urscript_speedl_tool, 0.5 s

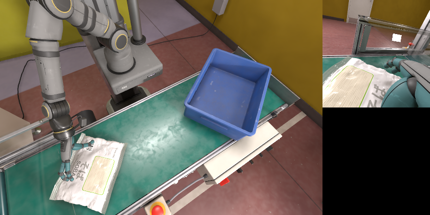R -285 602 96, 44 88 -20, -30 -6 -95, 81, tips 13 -31 89, 18 110 90, -3 115 88. Camera 1432, 0 88 47, 100 -1 0

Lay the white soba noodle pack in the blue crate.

speedl(in_tool([-0.043, 0.021, 0.117, 0.00, 0.00, 0.00]), a=5)
rq_move(0)
set_thumb([0.000, 0.000, 0.000])
set_index([0.000, 0.000, 0.000])
set_middle([0.019, -0.013, 0.013])
